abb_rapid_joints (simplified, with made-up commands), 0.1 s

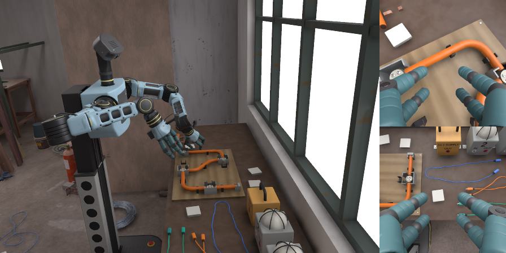R joints 76 112 -63 137 -89 70 -61, 387 -385 320, 49 1 -87, 1 -100 -1, 42, tips 19 -29 131, 19 29 131, -19 29 131, -19 -28 131. L joints 77 20 -103 97 -127 102 52, 472 133 107, 29 50 -82, 87 -49 1, 42, tips 19 30 131, 19 -29 131, -19 -28 131, -19 28 131. Torso joints 775. Base. Camera 469 -1490 832, -2 94 -35, 100 0 -6
T_ROB_R: MoveAbsJ [76.4,111.7,-62.7,137.3,-89.3,70.1,-61.1], v10, fine, tool0;
T_ROB_R: g_MoveTo 41.7;
T_ROB_R: Set_thumb [18.6,-28.9,131.4];
T_ROB_R: Set_index [18.6,29.1,131.2];
T_ROB_R: Set_middle [-18.6,28.8,131.1];
T_ROB_R: Set_ring [-18.6,-28.4,131.0];
T_ROB_L: MoveAbsJ [77.0,20.4,-103.1,96.8,-127.1,101.6,51.9], v10, fine, tool0;
T_ROB_L: g_MoveTo 42.4;
T_ROB_L: Set_thumb [18.6,29.5,131.2];
T_ROB_L: Set_index [18.6,-29.1,131.1];
T_ROB_L: Set_middle [-18.6,-28.3,130.7];
T_ROB_L: Set_ring [-18.6,28.1,131.0];
Set_torso [775.1];
Set_base [0.0,0.0,0.0];

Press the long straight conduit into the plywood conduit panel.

T_ROB_R: MoveAbsJ [76.4,111.7,-62.7,137.2,-89.4,70.1,-61.0], v10, fine, tool0;
T_ROB_R: g_MoveTo 42.0;
T_ROB_R: Set_thumb [18.6,-28.7,131.3];
T_ROB_R: Set_index [18.6,29.0,131.2];
T_ROB_R: Set_middle [-18.6,27.9,130.4];
T_ROB_R: Set_ring [-18.6,-28.8,131.1];
T_ROB_L: MoveAbsJ [77.2,32.5,-103.3,104.7,-126.6,101.3,54.2], v500, fine, tool0;
T_ROB_L: g_MoveTo 43.4;
T_ROB_L: Set_thumb [18.6,30.1,131.2];
T_ROB_L: Set_index [18.6,-29.7,131.1];
T_ROB_L: Set_middle [-18.6,-28.5,130.9];
T_ROB_L: Set_ring [-18.6,27.9,131.0];
Set_base [0.2,0.1,0.0];
